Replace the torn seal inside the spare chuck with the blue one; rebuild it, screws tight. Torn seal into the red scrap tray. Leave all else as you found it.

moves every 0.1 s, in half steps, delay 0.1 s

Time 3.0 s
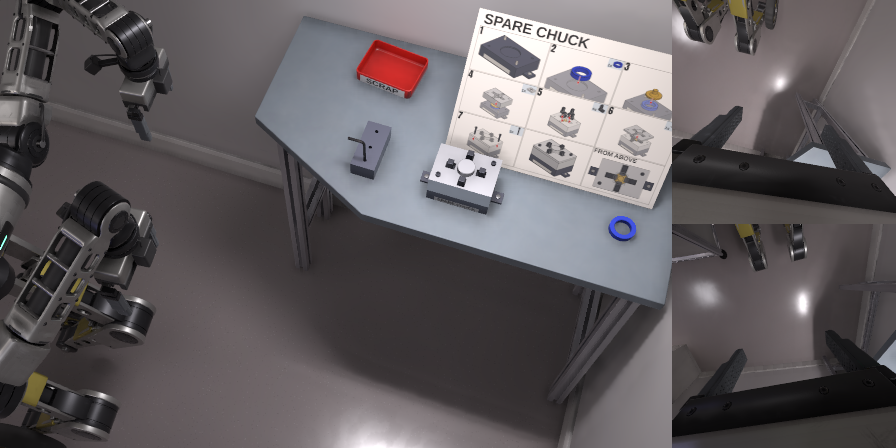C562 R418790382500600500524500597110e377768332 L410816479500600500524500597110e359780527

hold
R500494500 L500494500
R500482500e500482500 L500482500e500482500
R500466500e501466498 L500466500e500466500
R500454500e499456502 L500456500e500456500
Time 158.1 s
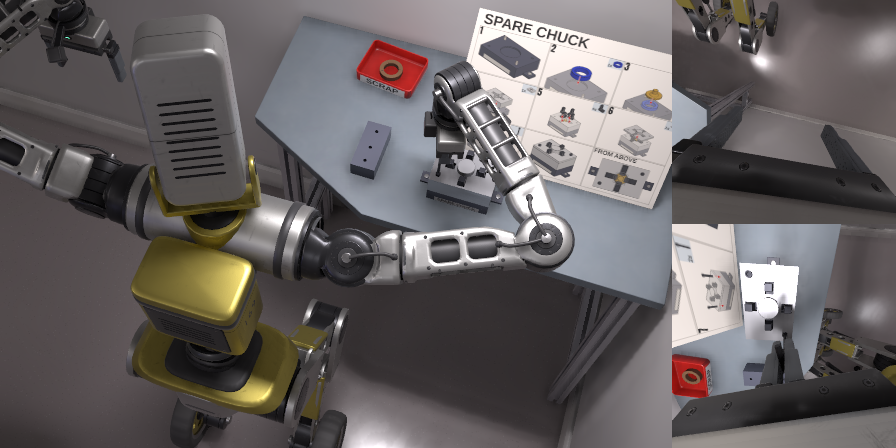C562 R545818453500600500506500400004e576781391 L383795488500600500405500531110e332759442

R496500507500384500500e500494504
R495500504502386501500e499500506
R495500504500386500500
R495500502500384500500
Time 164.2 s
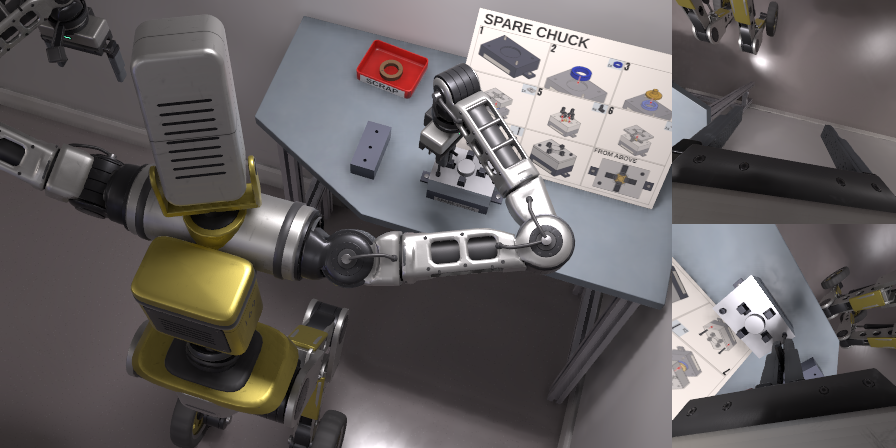C562 R545818452500600499434500425004e576780389 L383795488500600500405500531110e332759442

R503500504502454501500
R503500504502424501500
R502500505500398500500
R501500507501388498500e499496506
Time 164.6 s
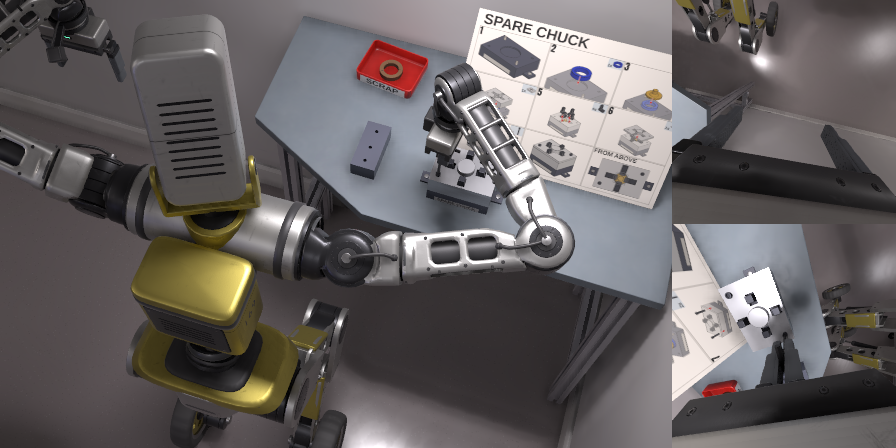C562 R545818453499600500463500407004e576781390 L383795488500600500405500531110e332759442

R498500508500386500500
R497498505500384500500
R497500505500384500500
R495500504500384500500
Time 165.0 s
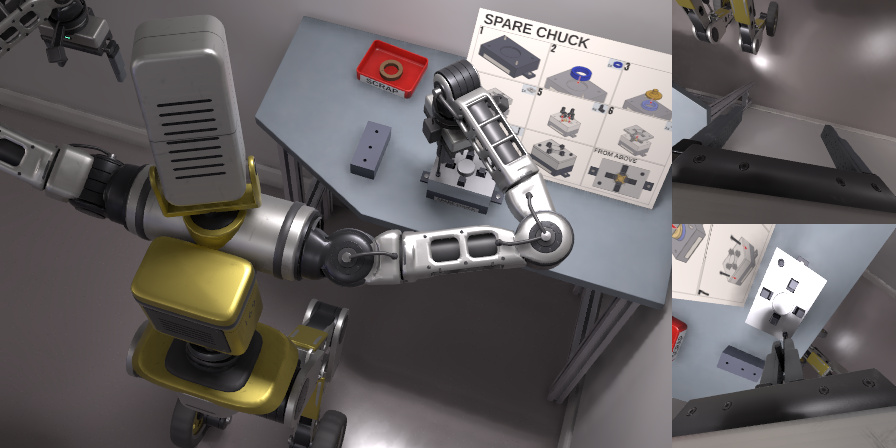C562 R545818454500600500548500412004e576781391 L383795488500600500405500531110e332759442

R494500503500384500500e500496504
R494500503502384501500
R492500503502384501500
R494500499500384500500
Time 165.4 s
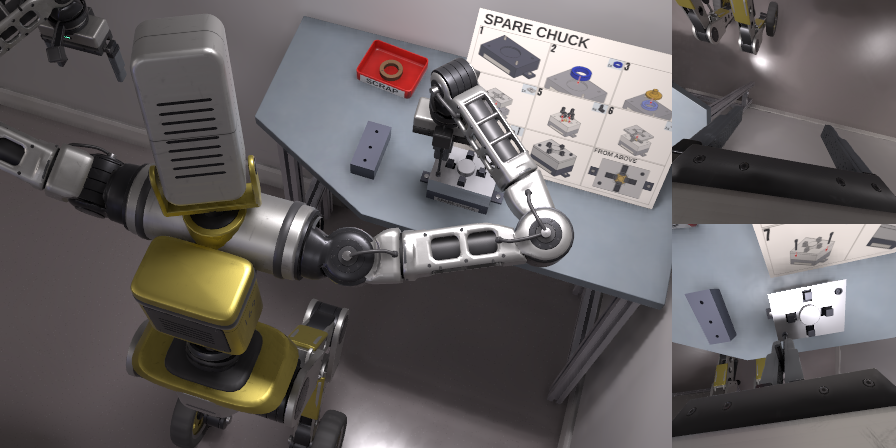C562 R544818455500600500598500482004e576781393 L383795488500600500405500531110e332759442

R495500497500384500500
R495500497500384500500e500500500
R496500495500384500500
R494500495500384500500
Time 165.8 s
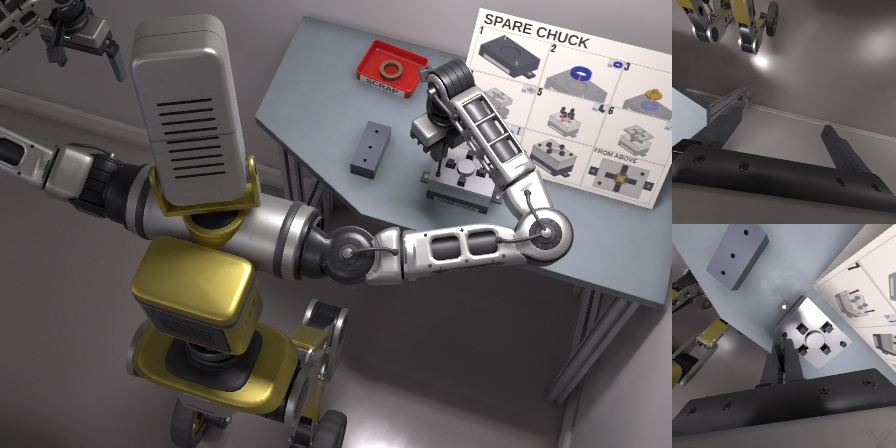C562 R543818455500600500576500565004e576782393 L384795488500600500405500531110e332759442

R497500494500386500500
R499500493500386500500e500502496
R502500492500384500500
R502500492500384500500
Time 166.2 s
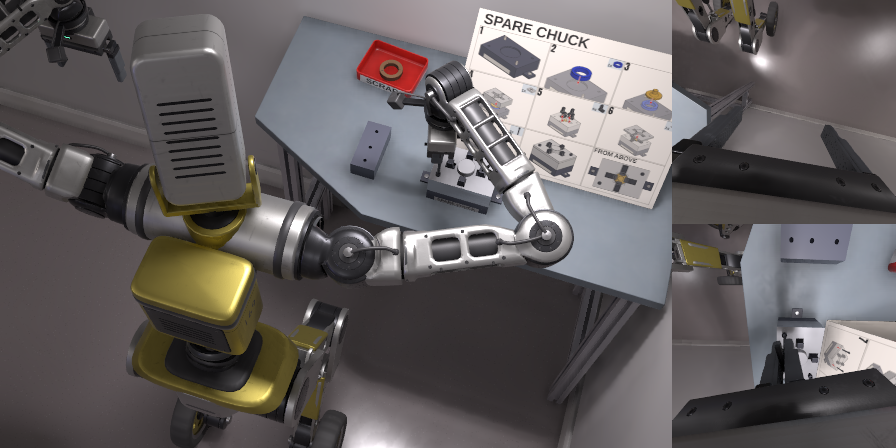C562 R542818453500600500498500600004e576782393 L384795488500600500405500531110e332759442

R504500493500384500500
R505500496500384500500e499496493
R506500497498388499500
R505500498500412500500
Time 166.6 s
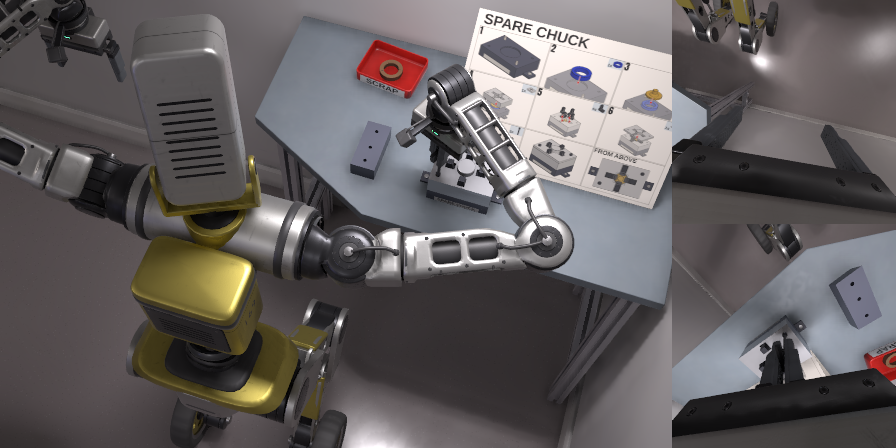C562 R543818452500600500421500561004e576783391 L384795488500600500405500531110e332759442

R503502499500442500500
R500504500500472500500
R500506500
R500506500500504500500
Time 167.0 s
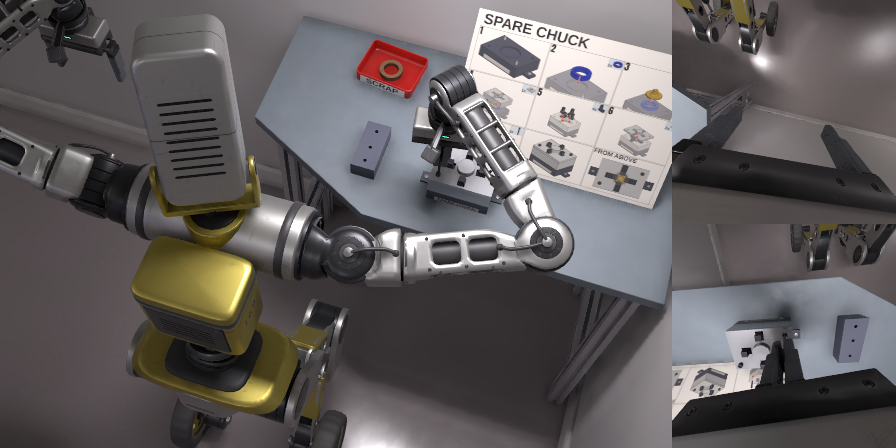C562 R543819452500600500402500518004e576784391 L384795488500600500405500531110e332759442

R500504500500508500500
R500504500
R500502500
hold
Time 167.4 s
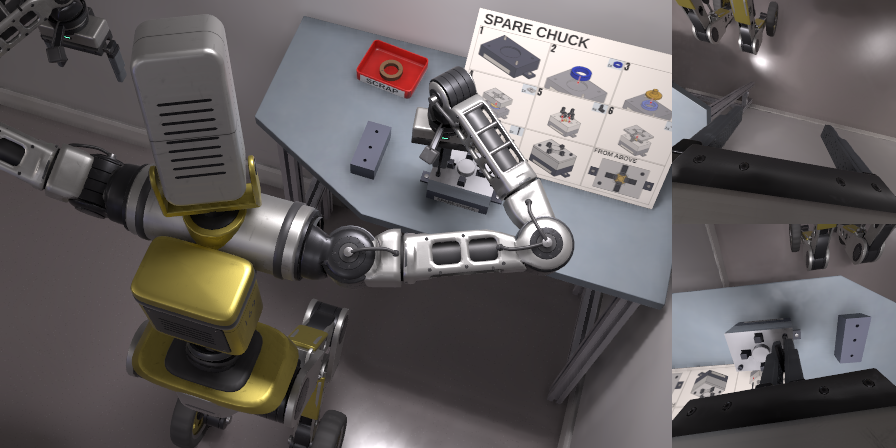C562 R543820452500600500402500521004e576784390 L383795488500600500405500531110e332759442

hold
R500500500500512500500
R497500501500530500500
R496500503500566500500
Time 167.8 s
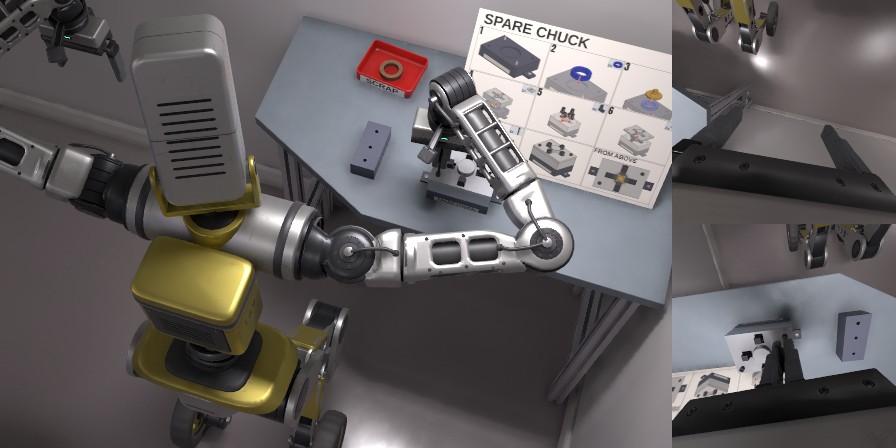C562 R543820452500600500405500531004e576784391 L383795488500600500405500531110e332759442

R494500503500598500500
R495500506500612500500
R495500506500616500500e499494506
R496500507502616501500e498492504
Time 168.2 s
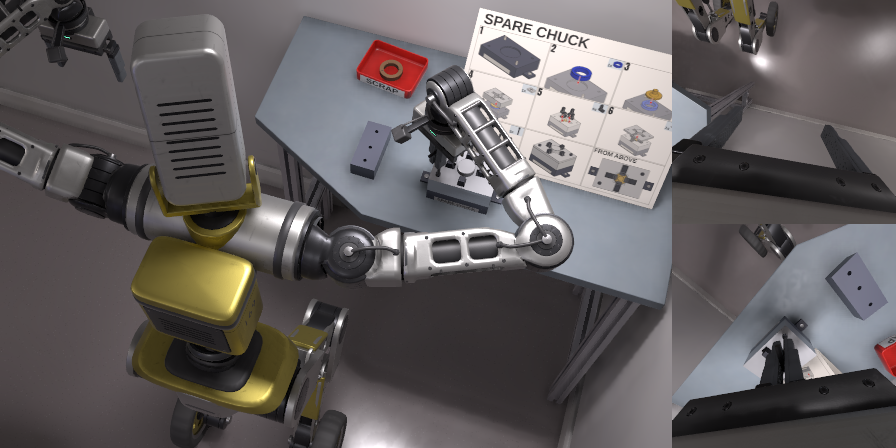C562 R542820453500600499458501591004e576783392 L384795488500600500405500531110e332759442

R499500506502616501500e497490501
R501500507502616501500
R501500507500616500500
R503500506500616500500
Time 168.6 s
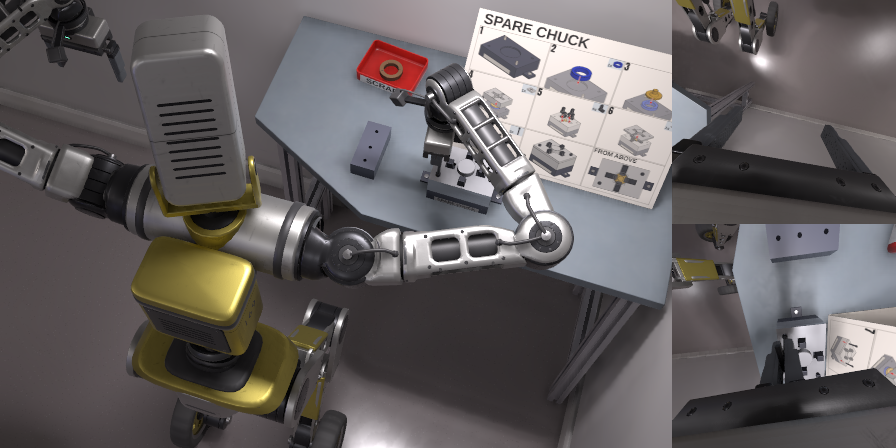C562 R542820454500600500544500590004e576782393 L384795488500600500405500531110e332759442

R504500505500616500500
R504500505500616500500
R505500503500614500500
R506500501500614500500e498494499
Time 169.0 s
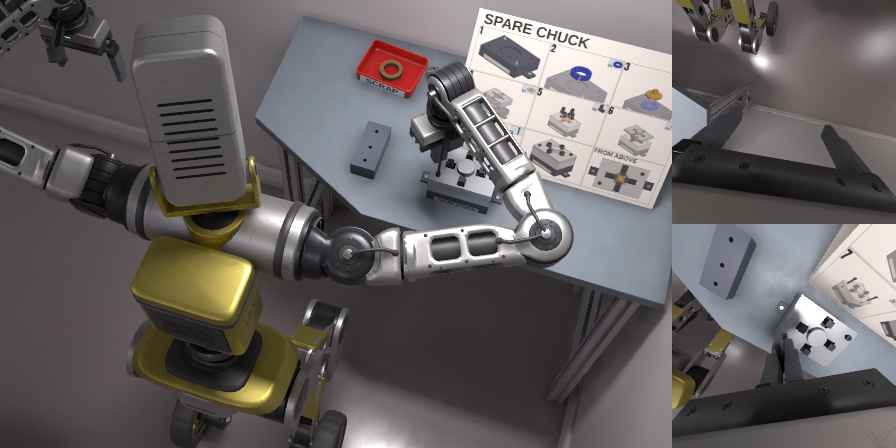C562 R543820455500600500597500523004e576782393 L384795488500600500405500531110e332759442

R507500499500616500500
R507500499500616500500
R506500497500616500500
R505500496500616500500e499494493
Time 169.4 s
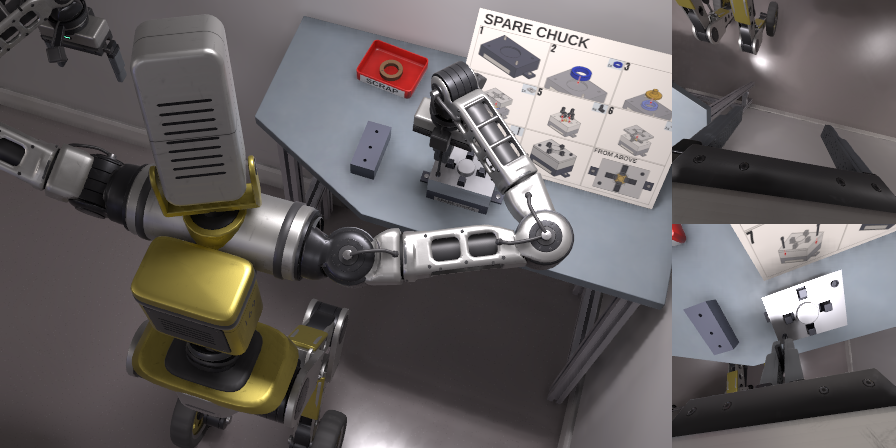C562 R545820455500600500586500448004e576782392 L384795488500600500405500531110e332759442

R503500495500616500500
R503500495500616500500
R501500494499610502500
R500500496499578502500
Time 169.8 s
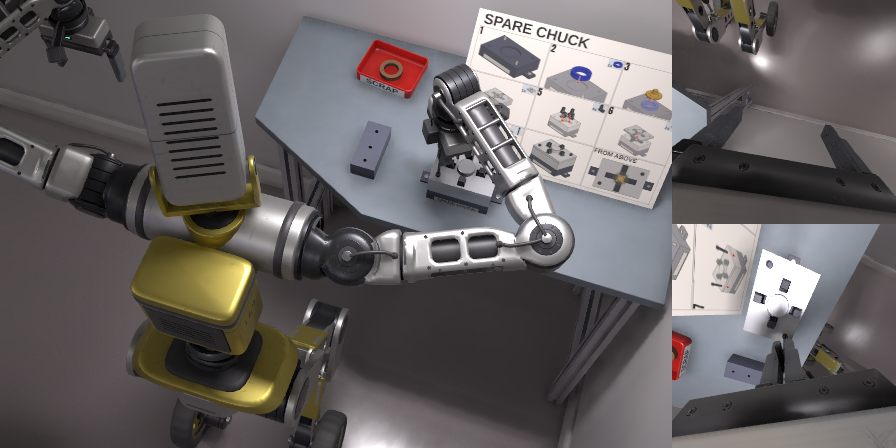C562 R545820454500600500514500401004e576781390 L383795488500600500405500531110e332759442

R499500497500542500500
R500498500500508500500
R499494502500486500500
R499490502500484500500
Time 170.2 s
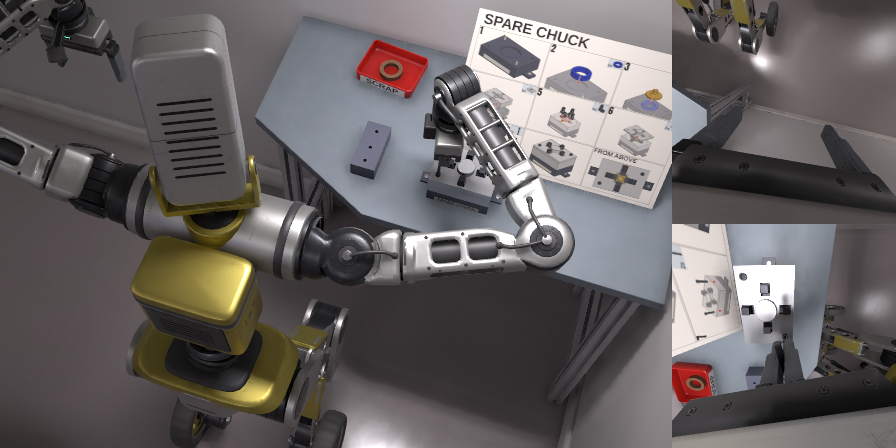C562 R545820453500600500490500401004e576782390 L384795488500600500405500531110e332759442

R500490500500490500500
R500494500
hold
hold
